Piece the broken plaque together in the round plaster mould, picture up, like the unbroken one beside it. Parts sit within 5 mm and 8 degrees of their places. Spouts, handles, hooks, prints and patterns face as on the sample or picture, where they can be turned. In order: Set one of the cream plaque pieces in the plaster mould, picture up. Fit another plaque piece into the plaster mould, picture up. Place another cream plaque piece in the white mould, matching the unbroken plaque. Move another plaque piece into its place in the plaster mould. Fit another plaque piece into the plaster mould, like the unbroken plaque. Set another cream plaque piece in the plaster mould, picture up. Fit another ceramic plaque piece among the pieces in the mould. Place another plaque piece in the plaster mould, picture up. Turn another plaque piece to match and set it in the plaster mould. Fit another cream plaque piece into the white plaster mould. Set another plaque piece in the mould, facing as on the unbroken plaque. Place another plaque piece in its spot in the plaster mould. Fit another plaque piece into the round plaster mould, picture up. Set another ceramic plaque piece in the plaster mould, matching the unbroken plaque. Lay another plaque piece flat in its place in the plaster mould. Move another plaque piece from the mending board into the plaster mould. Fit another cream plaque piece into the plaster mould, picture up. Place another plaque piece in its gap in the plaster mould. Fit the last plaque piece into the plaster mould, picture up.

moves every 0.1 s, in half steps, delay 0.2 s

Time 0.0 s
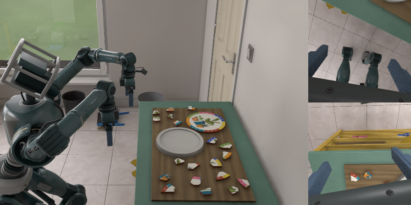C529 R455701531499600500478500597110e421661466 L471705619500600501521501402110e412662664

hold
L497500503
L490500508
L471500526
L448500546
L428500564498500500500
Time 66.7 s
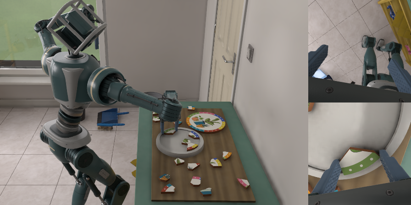C529 R524758631500600500405500468070e520684559 L406672734500600500571500429110e336646737

hold
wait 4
R498500500500500500510
R498498500500500500505
R500490500
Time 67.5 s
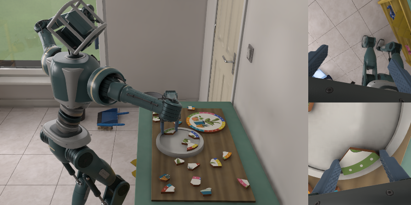C529 R524758631500600500405500468070e520684559 L406672734500600500571500429110e336646737

R500480502
R502472510500496500500
R503472524500488500500
R507482556500474500500
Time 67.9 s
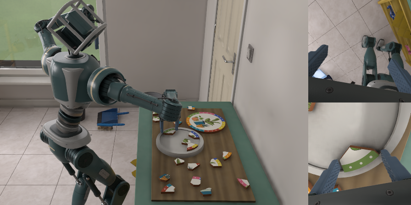C529 R524756632500600500405500467075e520684559 L406672734500600500571500429110e336646737

R511494590500458500487
R512500614500448500500
R513500626500442500500
R514500630500440498500
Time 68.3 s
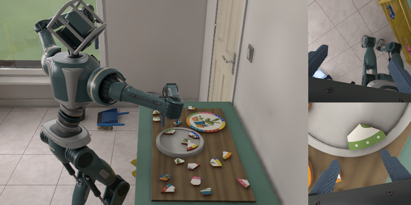C529 R525752644500600500414500449075e524686569 L406672734500600500571500429110e336646737

R514500632500438498500e499504630
R516500630502438500500e488498628
R515500628502440500500
R513504618501444498500
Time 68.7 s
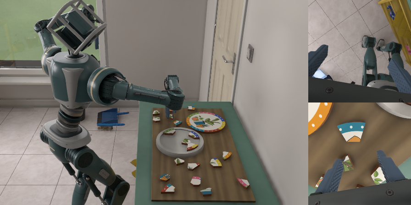C529 R528752672500600499445499416062e526689598 L406672734500600500571500429110e336646737

R512508604501452498500
R509512568500468500500
R506514534502484500500
R505510511501494498500
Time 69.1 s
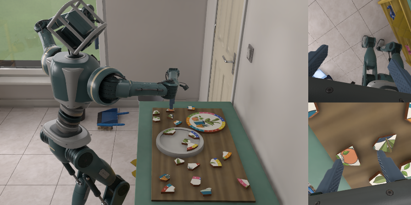C529 R530753698499600500484500401062e519689624 L406672734500600500571500429110e336646737

R502504501
hold
hold
R503514503500500500495
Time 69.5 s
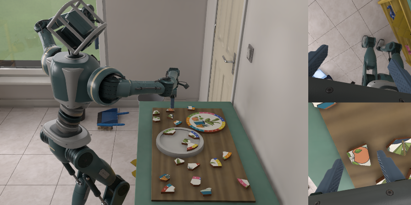C529 R531755702500600500492500400062e516690630 L406672734500600500571500429110e336646737

R504530507500500500492
R501536506
R500530502500500500497
R500522500
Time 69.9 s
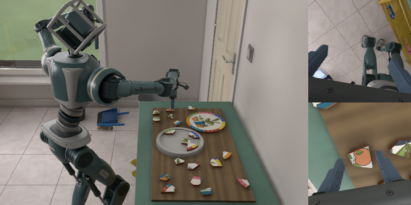C529 R531758703500600500492500400054e515691631 L406672734500600500571500429110e336646737

R502512500
R500506500
R500502500
hold
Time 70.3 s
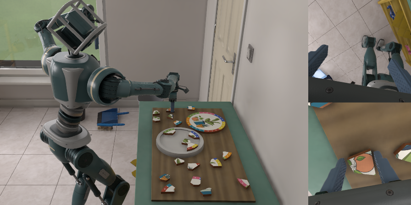C529 R532763704500600500492500400051e513693632 L406672734500600500571500429110e336646737

R500500500500500500486
hold
hold
hold
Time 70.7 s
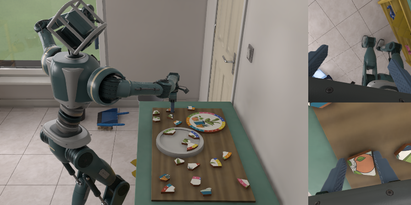C529 R532763704500600500492500400045e513694632 L406672734500600500571500429110e336646737

hold
R500500500500500500492
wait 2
R500488500
R500474500500500500504
R501454494500504500500
R500442482500508500500
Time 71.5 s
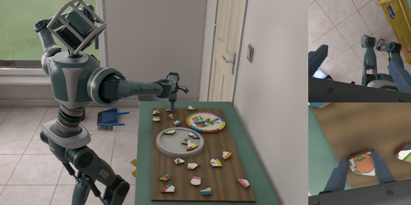C529 R532762704500600500492500400043e513693632 L406672734500600500571500429110e336646737

R497456449500520502500
R495478415500534502500
R493494389500544502500
R490500375500550502500
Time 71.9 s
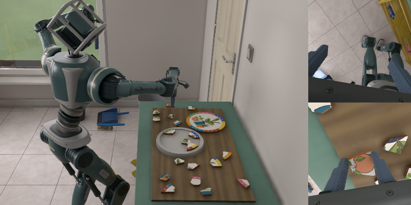C529 R531752698500600500484500401043e519689625 L406673734500600500571500429110e336646737

R490502367500554500500
R490502367498554500500
R490502367499554502500
R492502366499554502500
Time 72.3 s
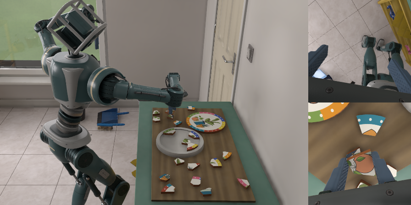C529 R530751672501600501450501414043e527689597 L406672734500600500571500429110e336646737

R491502364499554502500
R490502369500552502500
R491504379500548502500
R491506397498540500500
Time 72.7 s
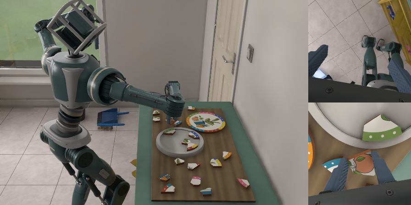C529 R528751643500600500420500441043e524686568 L406672734500600500571500429110e336646737

R494510431498528500500
R498512464500514500500
R499508488500504500500
hold
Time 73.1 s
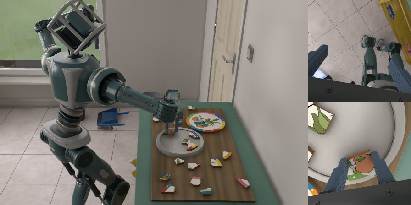C529 R526753621500600500405500468043e515679548 L406672734500600500571500429110e336646737

hold
hold
R502502500
R502506500
R502510500
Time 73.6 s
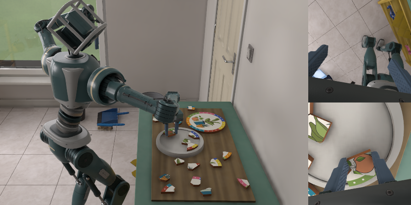C529 R526754619500600500405500469043e514679547 L406672734500600500571500429110e336646737

R502512500500502500500
R500512500
R500510500
R500510500
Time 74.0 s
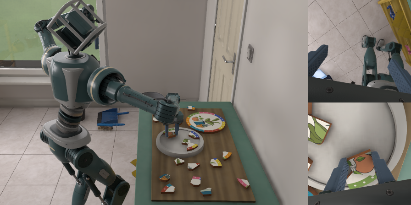C529 R526756619500600500405500470043e515680548 L406672734500600500571500429110e336646737

R500512500
R500508500
hold
R500502500
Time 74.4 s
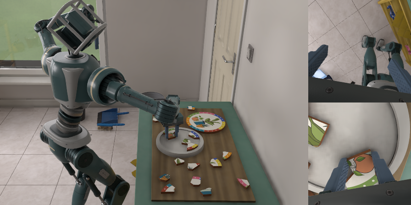C529 R526758619500600500405500470043e515680548 L406672734500600500571500429110e336646737

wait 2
R498502500500500500510
R498502500500500500506
R500502500
hold
R500494500
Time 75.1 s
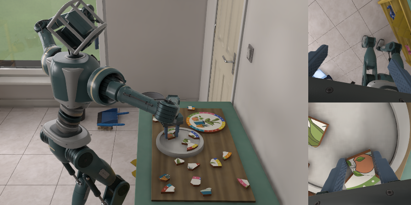C529 R526759619500600500404500470050e515680548 L406672734500600500571500429110e336646737

R500484500
R503474495500498500522
R505468487
R514474462500498500500
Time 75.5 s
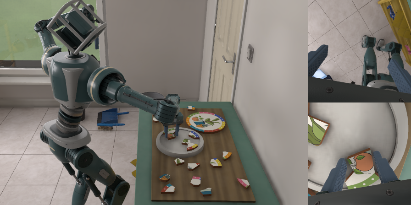C529 R526756619500600500405500470050e515680548 L406672734500600500571500429110e336646737

R524490427500496500500
R534500398500494500500
R540500382500492500500
R543500375500492500500e438464445
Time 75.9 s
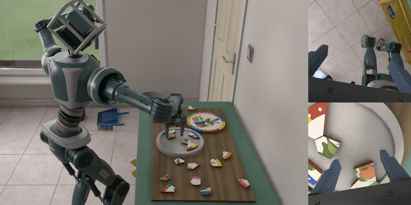C529 R530752607500600500405500467071e510675541 L406672734500600500571500429110e336646737

R542500371498492500500e443472456
R544500371498492500500e449476465
R544502371498492500500
R543500373500492500500
